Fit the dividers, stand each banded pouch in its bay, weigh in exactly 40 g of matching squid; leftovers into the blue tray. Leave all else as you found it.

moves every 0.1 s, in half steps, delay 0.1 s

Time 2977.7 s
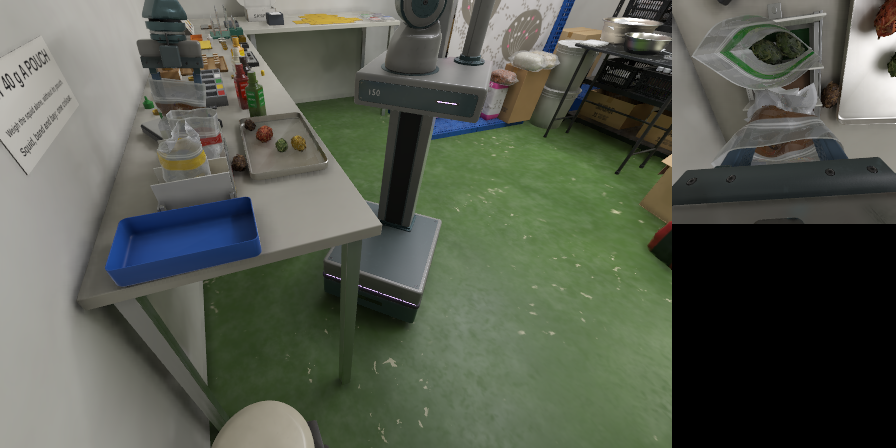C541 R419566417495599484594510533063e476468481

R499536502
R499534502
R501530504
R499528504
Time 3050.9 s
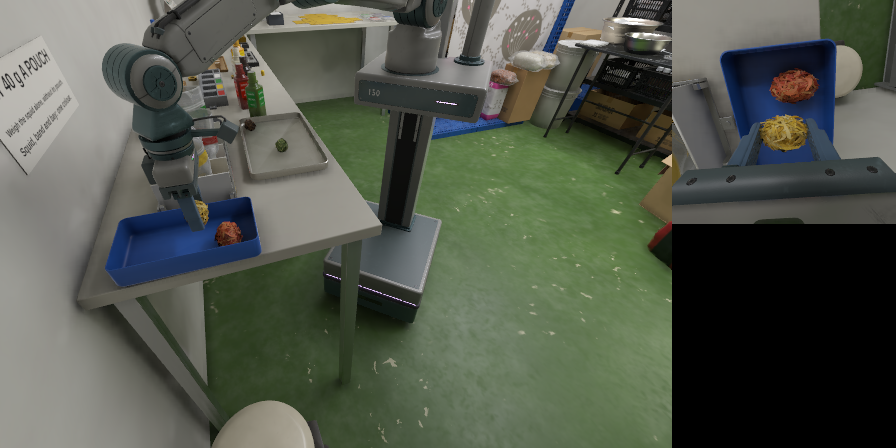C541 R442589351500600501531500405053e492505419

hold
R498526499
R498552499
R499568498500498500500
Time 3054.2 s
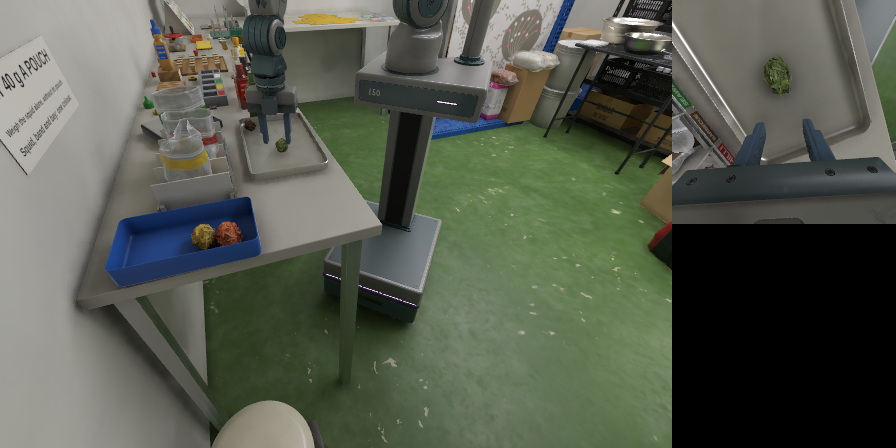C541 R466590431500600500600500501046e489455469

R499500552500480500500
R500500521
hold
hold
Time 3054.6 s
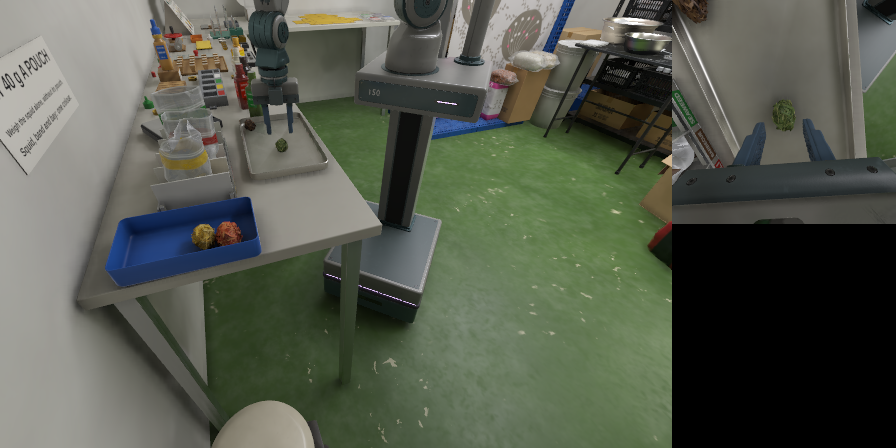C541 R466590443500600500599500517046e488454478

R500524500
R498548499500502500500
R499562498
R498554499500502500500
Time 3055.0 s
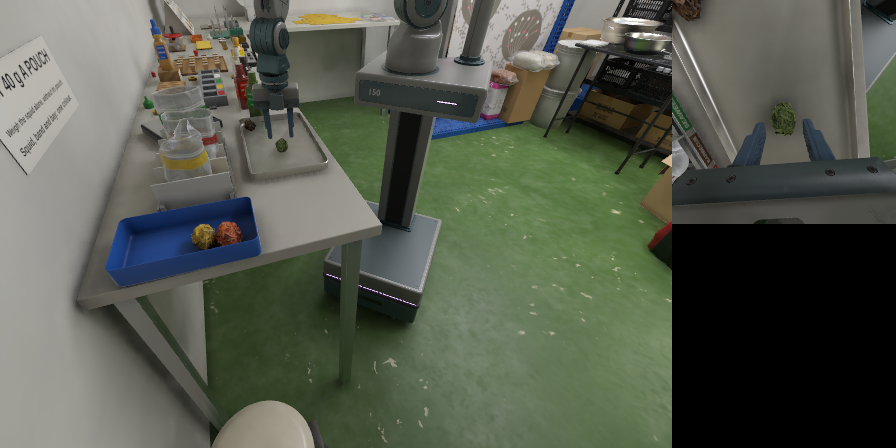C541 R466595443500600500599500516046e486457475

R500534500
hold
hold
R500498500500500500480
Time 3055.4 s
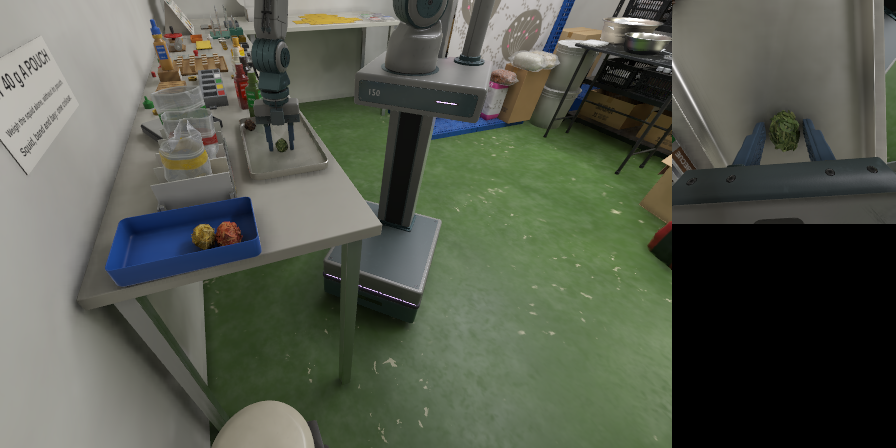C541 R466602443500600500599500515046e483462470

hold
hold
hold
hold
R502500501502500501497
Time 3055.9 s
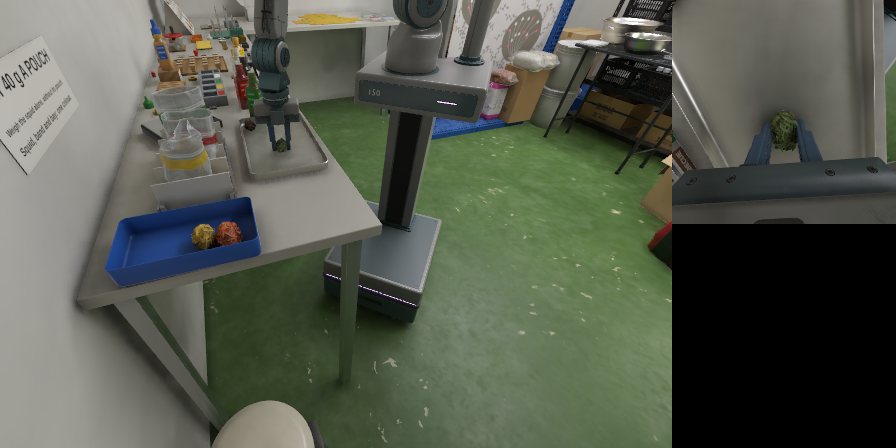C541 R466602443500600500599500515028e483462471

hold
R500500500500500500500
hold
hold
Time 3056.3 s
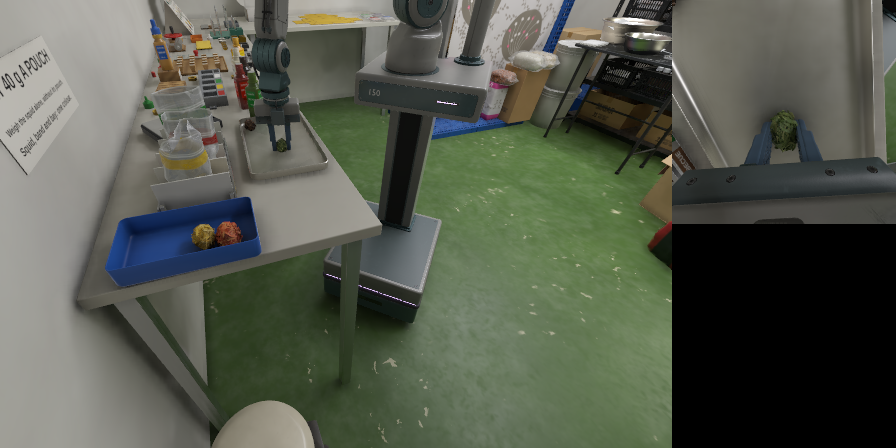C541 R466602443500600500599500515028e483462470

R501468498e512480524
R502438492500502500500e526462539
R500424471498512499500e531458530
R501432442496522499500e527470506
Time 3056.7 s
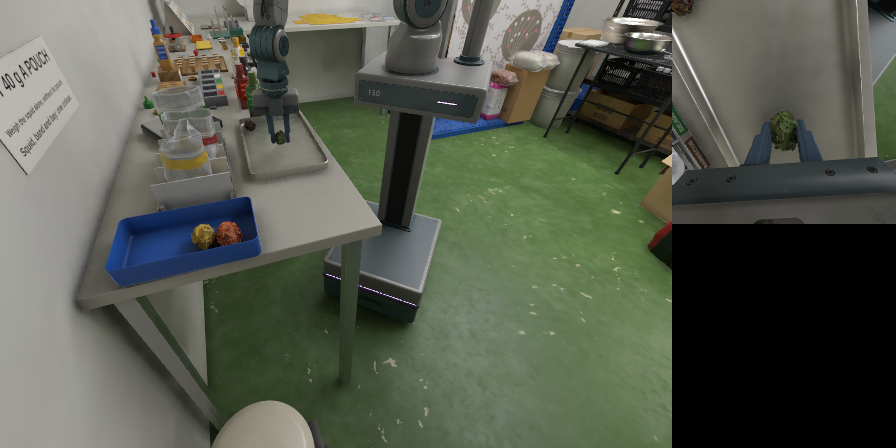C541 R466594442500600500599500514028e485458474

R497448412496530499500
R497464397495534496500
R498472389495536496500
R498474387495538496500
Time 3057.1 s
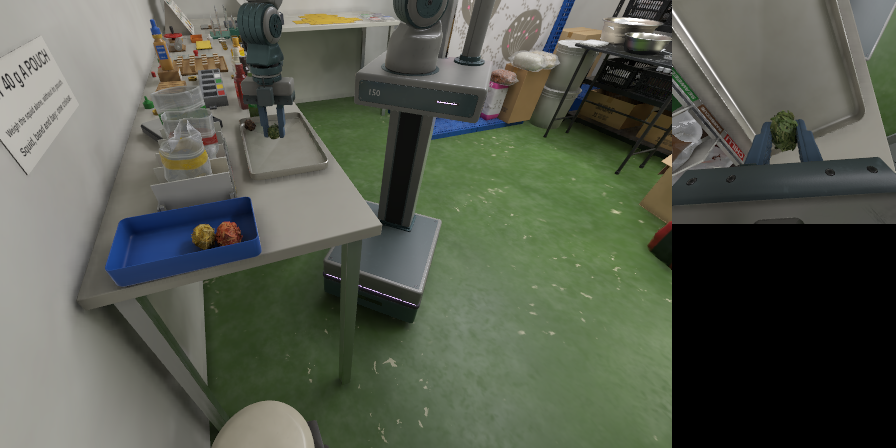C541 R465585424501600497600498492028e490454471

R500476387494538498500
R498480389494538498500
R496486388494538500500
R496492388494538500500
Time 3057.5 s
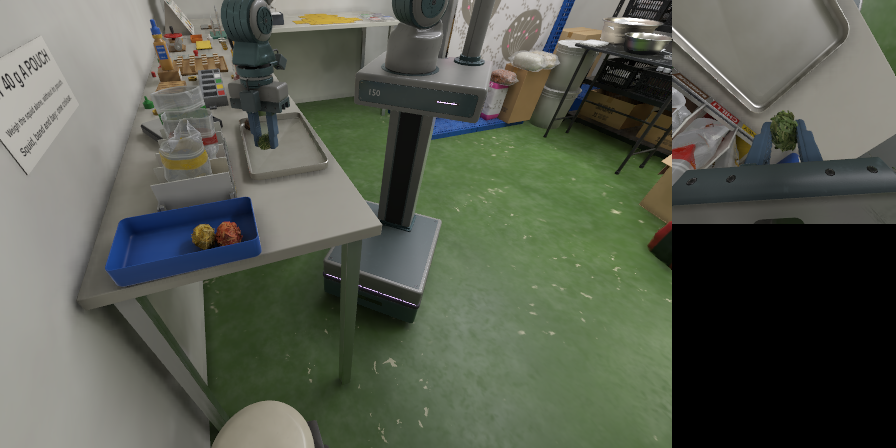C541 R465580401502600494594496466028e491456460

R498494387492538500500
R498496389492538500500e506534437
R496500388494538500500e509538434
R493506389494538500500e512546431
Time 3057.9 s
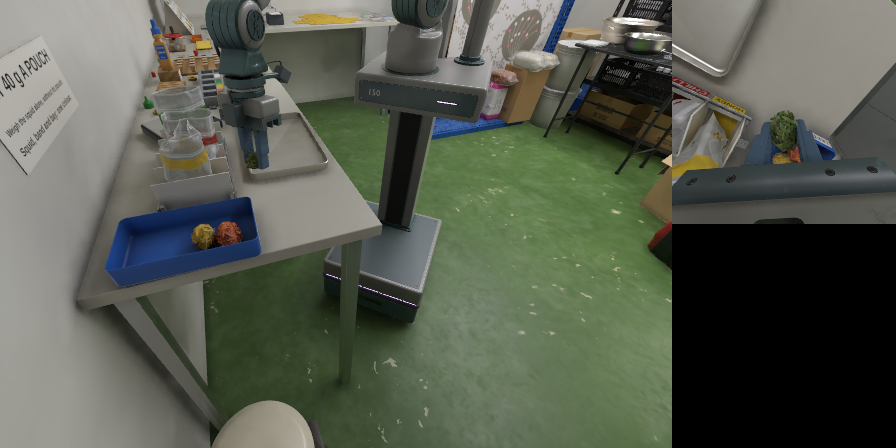C541 R464579381500599489583494445028e493462446

R479514396493538502500e510554432
R460520409493538502500
R432522426493540502500
R414524439494538505500
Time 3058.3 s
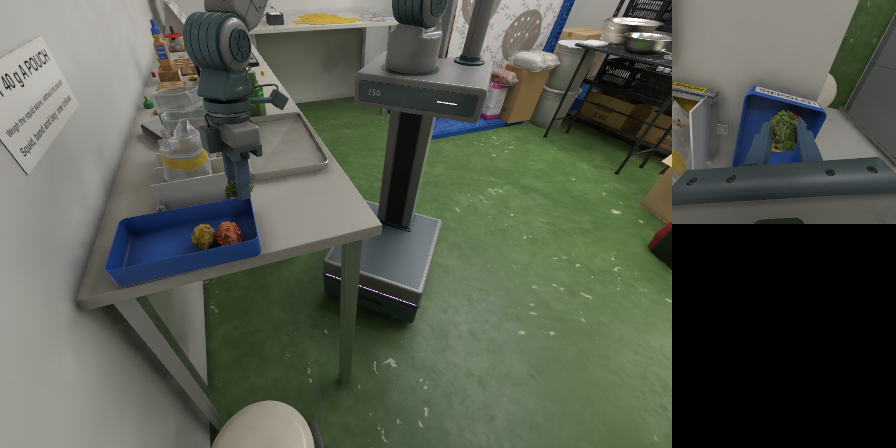C541 R459582358495599486563492423028e495473433

R405522442494538505500
R406522445494536505500
R418520455495532503500
R436516464495526503500
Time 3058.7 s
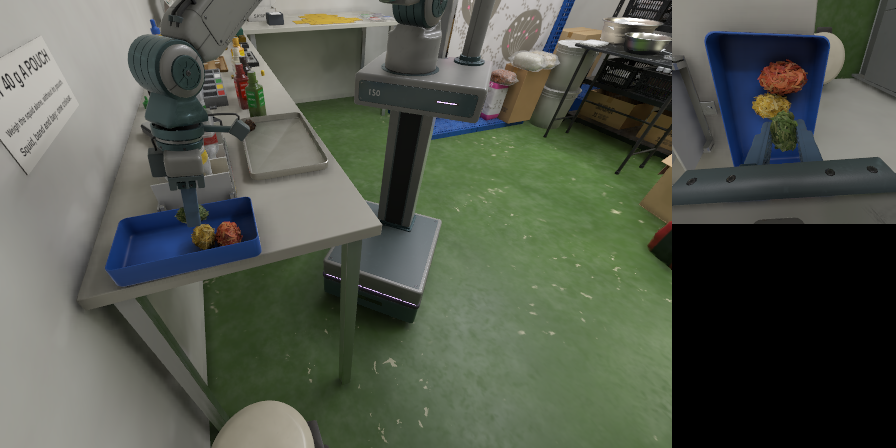C541 R440587346489598485541490409028e492492423

R462508480
hold
R498498501499500502500
hold
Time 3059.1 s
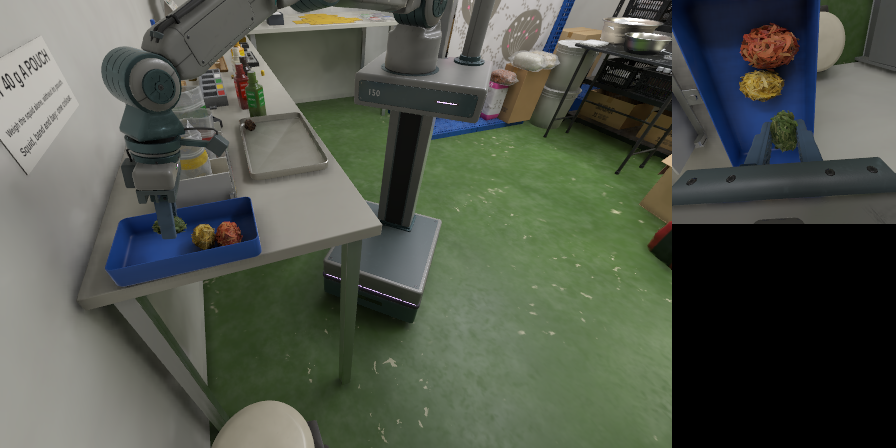C541 R434589342487598484533489406028e491507419

hold
R500528500
R502554501
R502570499
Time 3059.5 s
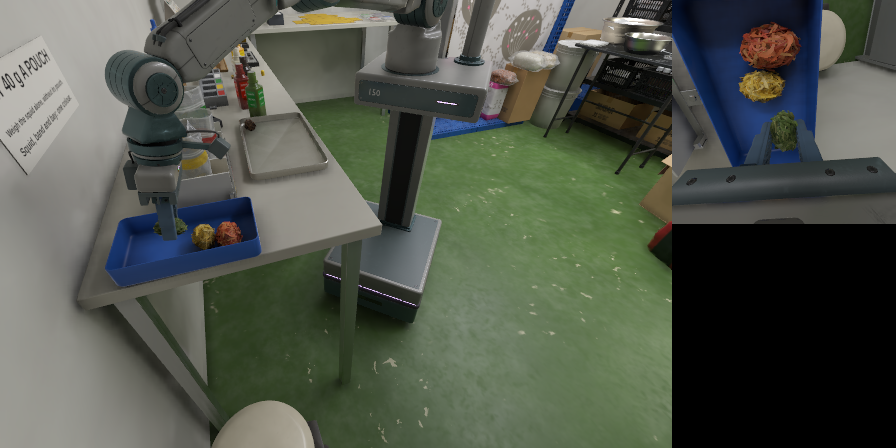C541 R434592343487598484533489406028e492507419

R502560499500498500512
R502540501
hold
hold
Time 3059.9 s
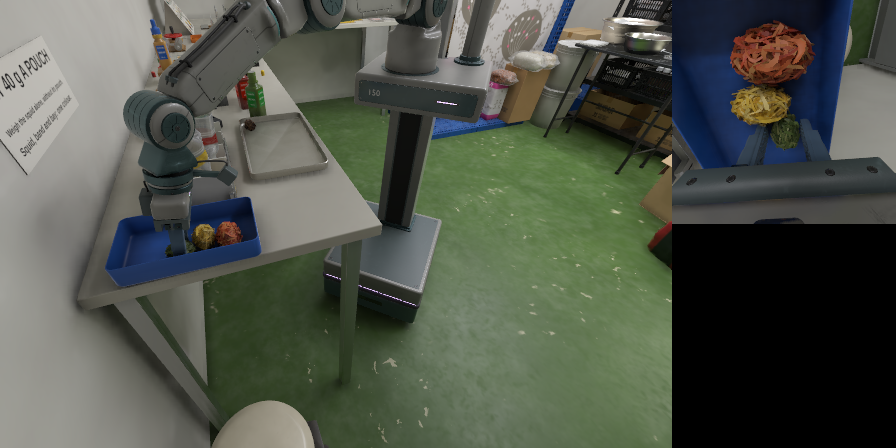C541 R434602342487598484533489406040e491515418

hold
hold
R502466501
R505432504
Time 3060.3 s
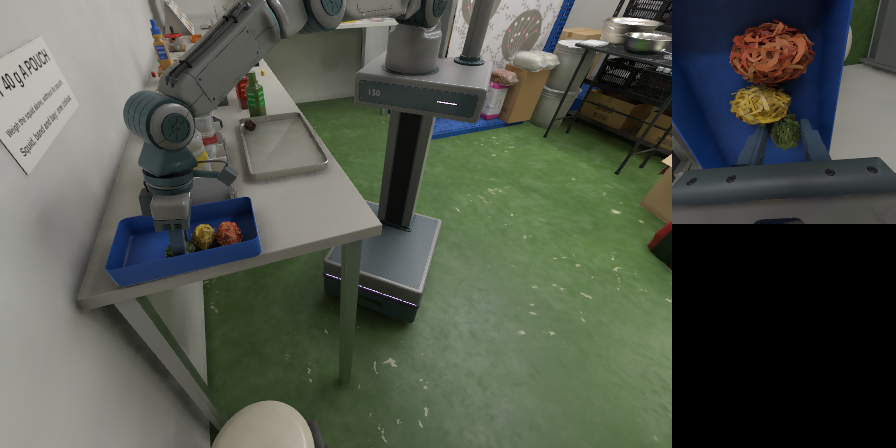C541 R434602342487598484533489406040e491516418

R520408516
R542412535502500499500
R558416551
R570426560503500497520e524366547
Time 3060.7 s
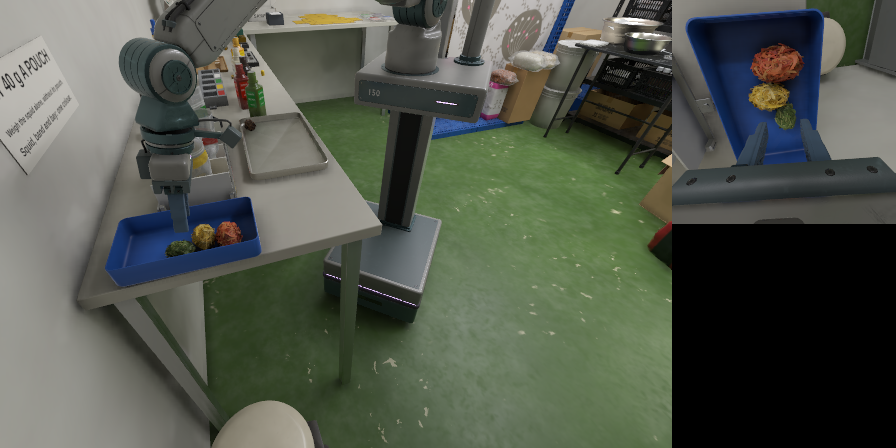C541 R439584347487598485533490406040e493496421

R578442569503502497500e529378550
R581458570504502495500
R587482574506500495500
R587502578
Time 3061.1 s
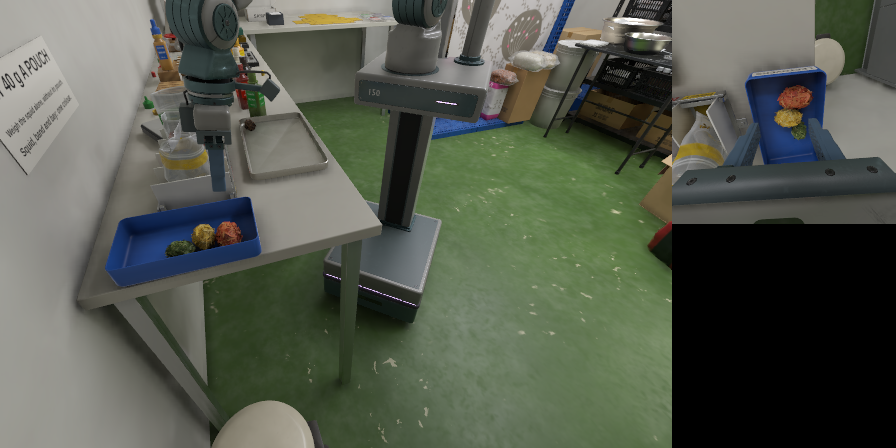C541 R455573361489598486532490406060e499470431

R576516587506500495500
R556518598
R520518606506500495500
R490518612506500495500
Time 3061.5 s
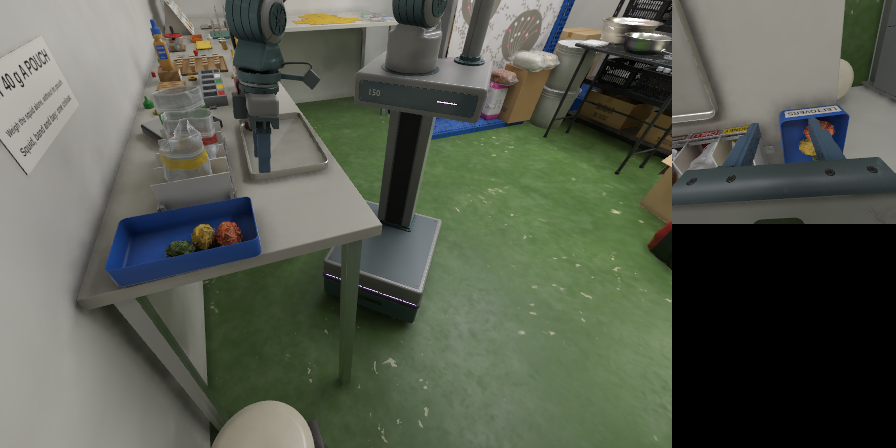C541 R468575377490599489532492406060e506457438

R468516614
R462516612504502495500
R461514611
R459516611505500497500
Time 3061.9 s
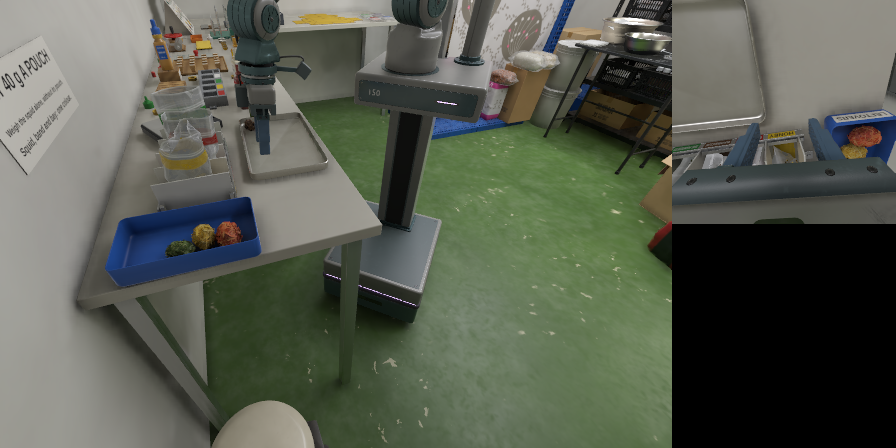C541 R463579402493599491531494405060e502453449

R458516613505500497500e467500561
R459516611505500497500e467502563
R461516611505500497500
R461514611503502497500
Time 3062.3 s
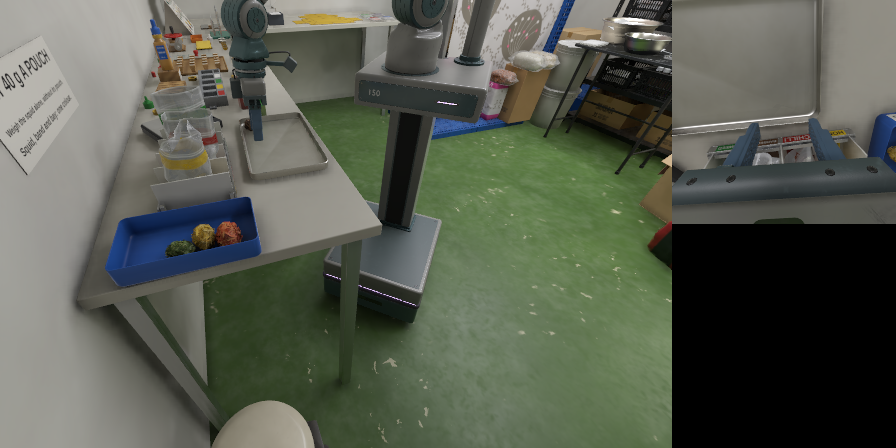C541 R455582425495600494531496405060e495452462

R461516611503502497500
R460516613505500497500
R461516611505500497500
R461514611505502497500
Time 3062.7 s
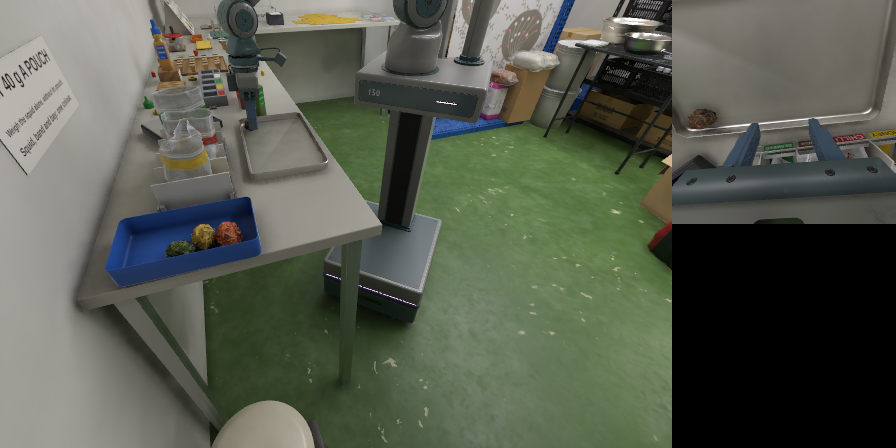C541 R447586448497600497531498405060e489453474

R461514611503502497500
R461516609503500497500
R466518594503500497500
R474516574
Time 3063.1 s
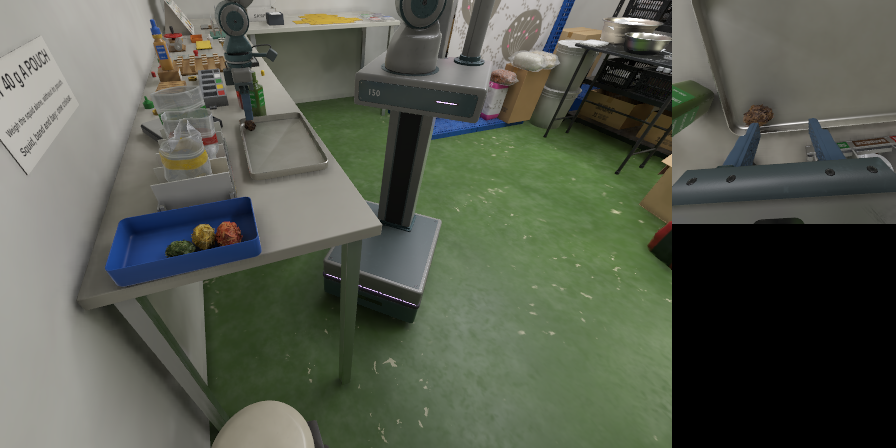C541 R439589470500600499530499405060e485457487

R486510540
R495504515502500501500
hold
hold
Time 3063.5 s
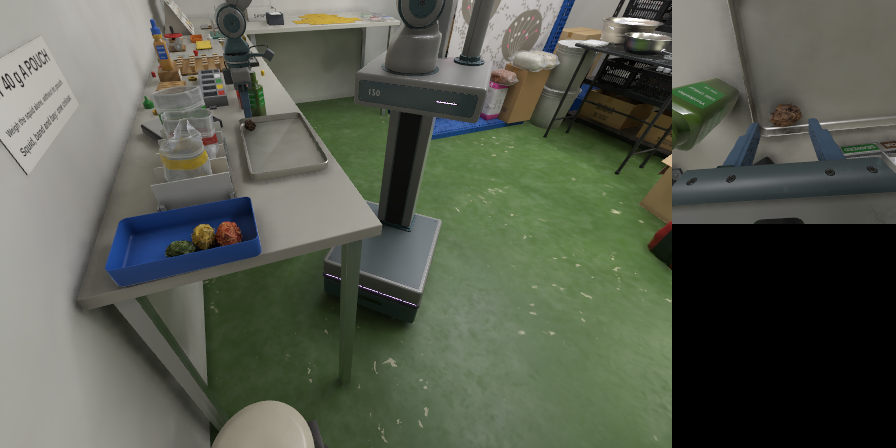C541 R436591477500600500530500405060e483459493

R501522498
R499546496
R499560496
R499554498e471536498
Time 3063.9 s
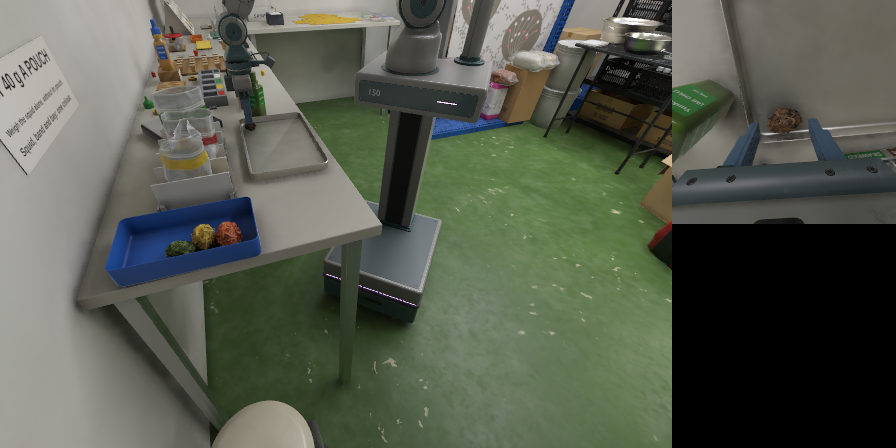C541 R436596476500600500530500405060e480462492

R502532499
R500512500500498500500
hold
R500498500500500500480
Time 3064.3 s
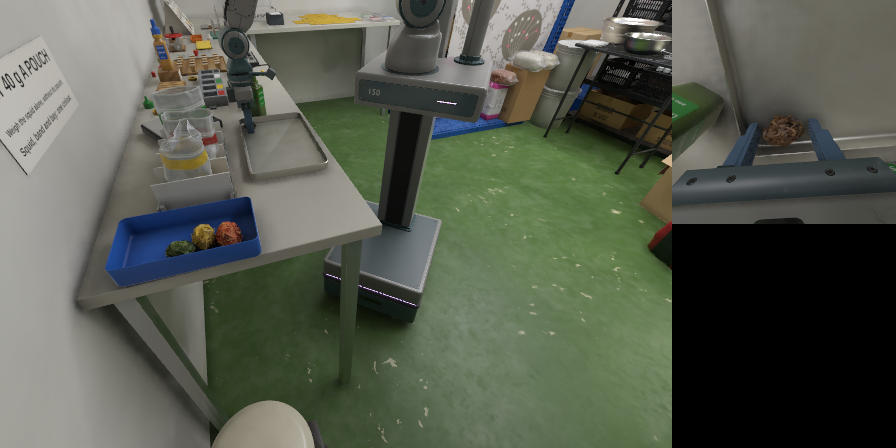C541 R436602476501600500531500405060e476467491

hold
hold
R500500500500500500496
hold
hold
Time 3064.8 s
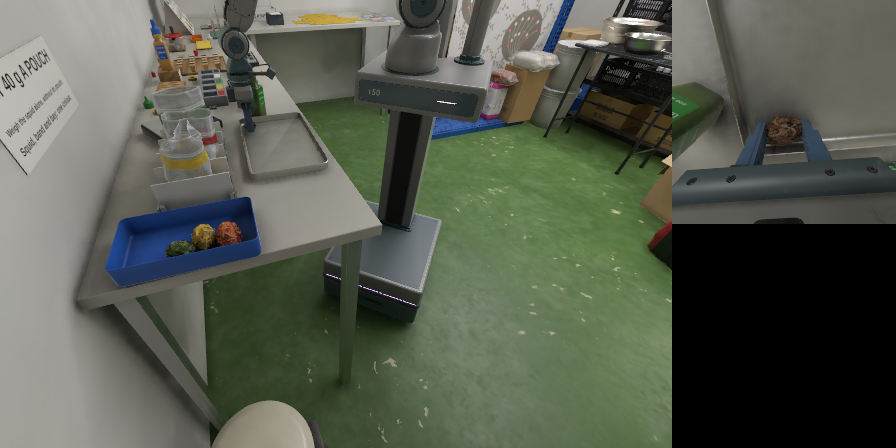C541 R436602476501600500530500405040e476467491

R500500500500500500496
R500500500500500500509
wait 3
R500500500500500500508
hold
hold
R500466500
R504436495
R515422469499498502500
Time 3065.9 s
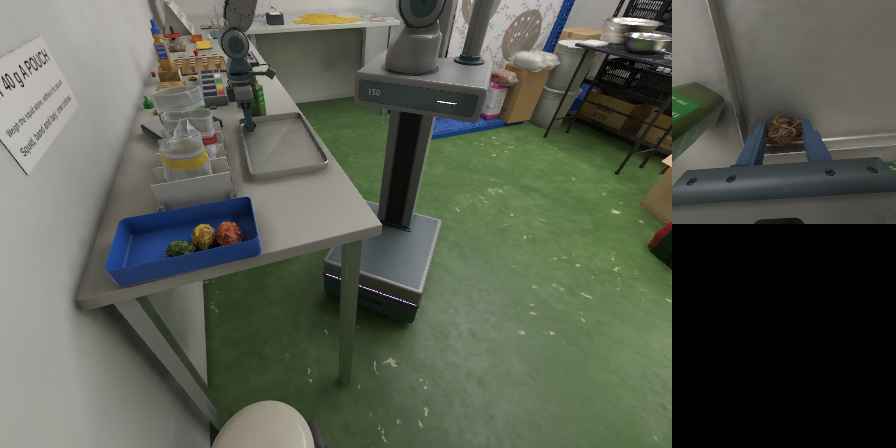C541 R436600476501600500530500405041e477466492

R530434440500496500500
R539454411500494500500
R545474399501492498500
R548488393500492500500
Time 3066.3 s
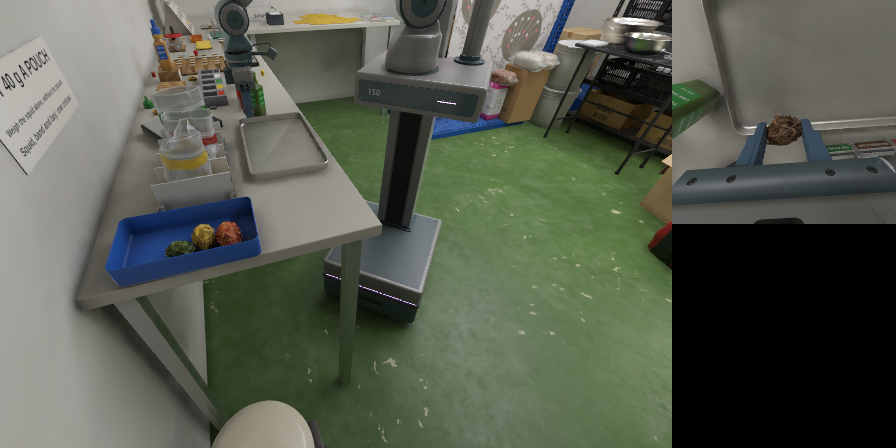C541 R441587466500600500533500405041e486455486

R547490393500492500500
R548490393500492500500
R548488393498492499500
R548488395498492499500e522498448
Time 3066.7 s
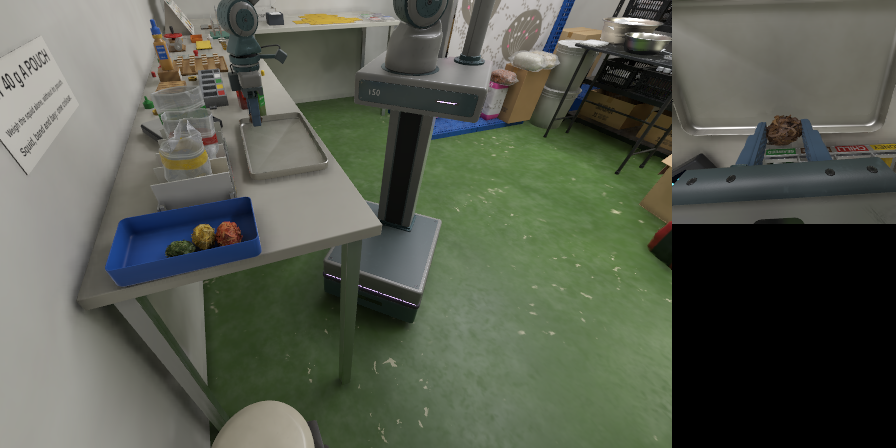C541 R450584445500600500538500407041e490453473

R548488395500494500500e520500447
R546488395500494500500e521502444
R548490393500492500500e522504442
R548490393498492499500
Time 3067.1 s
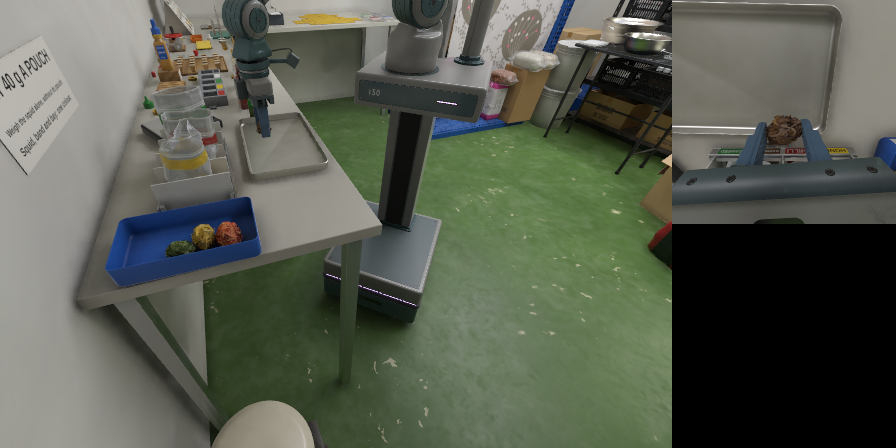C541 R460582423500600500542500409041e495452461

R547488393498492499500
R538488392500494500500
R528488392500492500500
R503488390500492500500
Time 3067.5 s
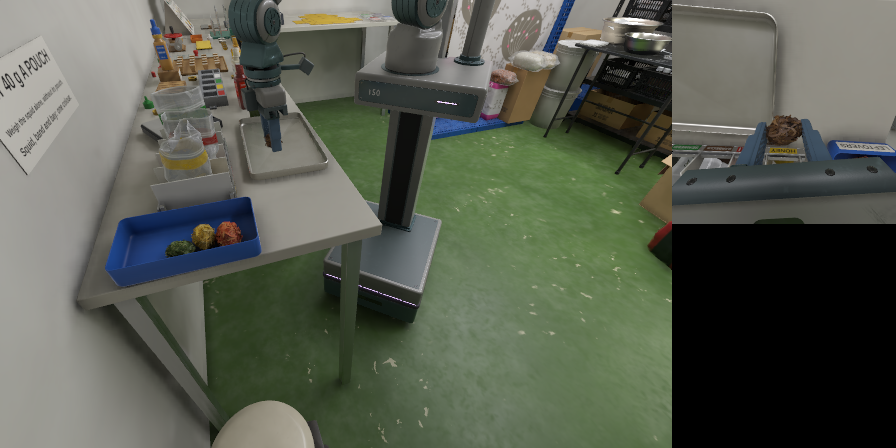C541 R469580404500600500547500412041e499454450

R478488391498492499500
R461490394498494499500
R454494396500494500500
R451512404499492502500
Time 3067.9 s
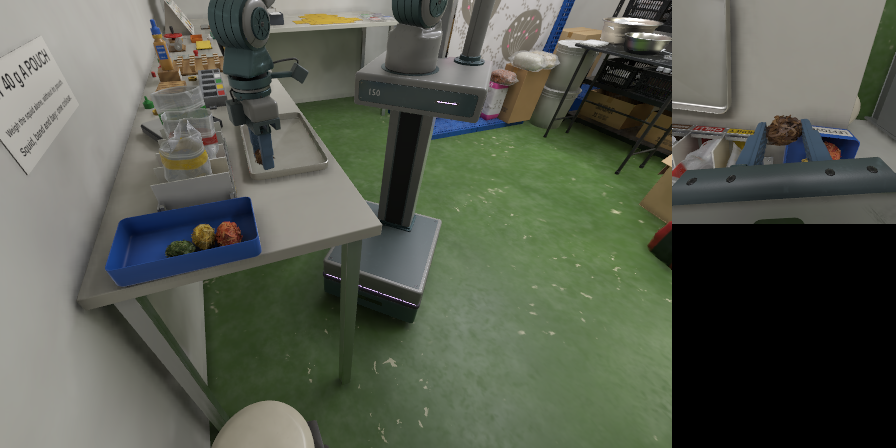C541 R467578379501600500552500414041e498463439

R453536413499494502500
R466554440499496502500
R479558465
R492540485498498501500
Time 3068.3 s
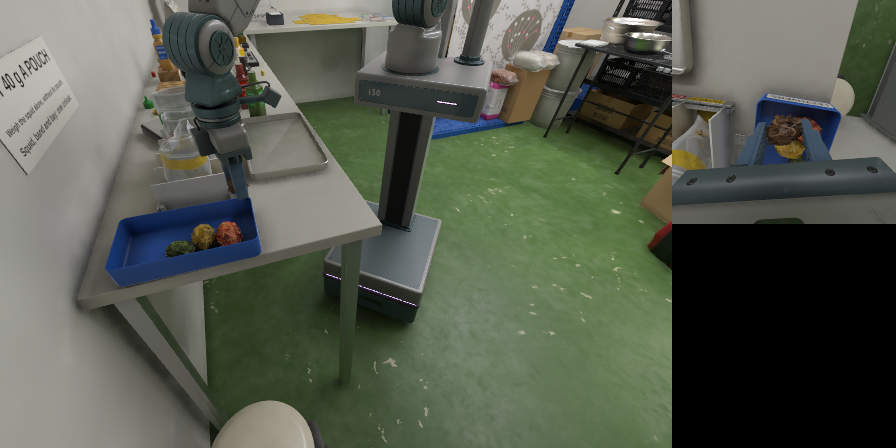C541 R458583362500600501555500417041e495480428

hold
hold
hold
R500528500500502500500e490520499
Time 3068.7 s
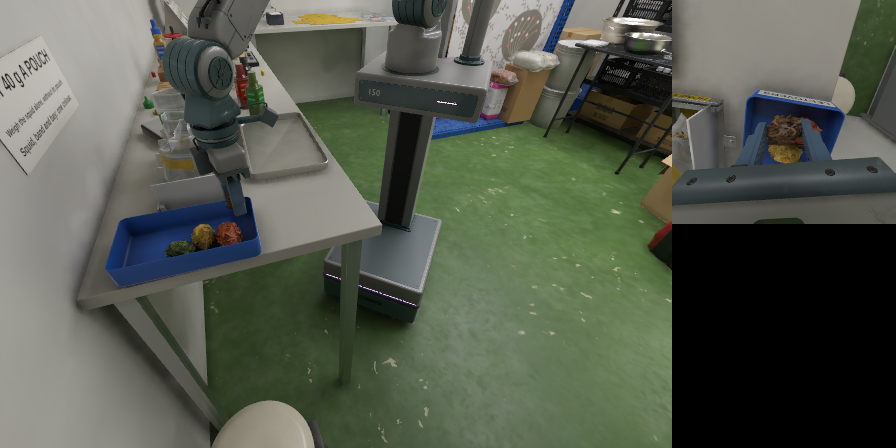C541 R457588360500600500556500417041e494484426

R500554500
R499570502501504498500
R500560500500504500512
R500538500
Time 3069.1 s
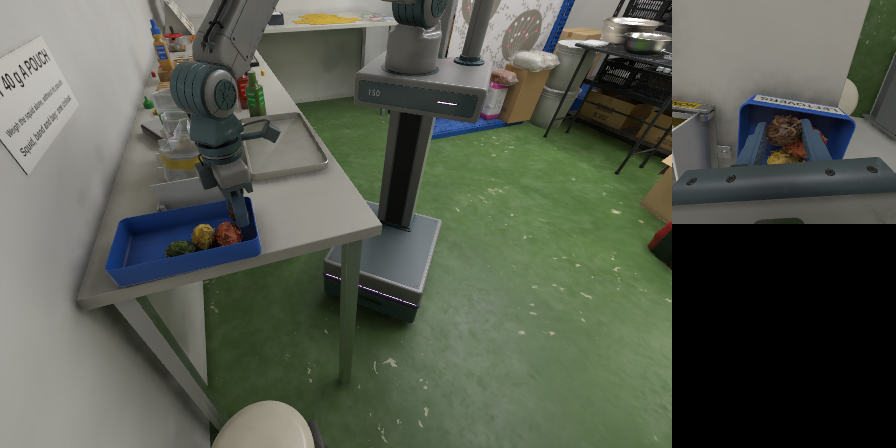C541 R457597360500600500555500416041e492490425

R500514500
hold
hold
hold
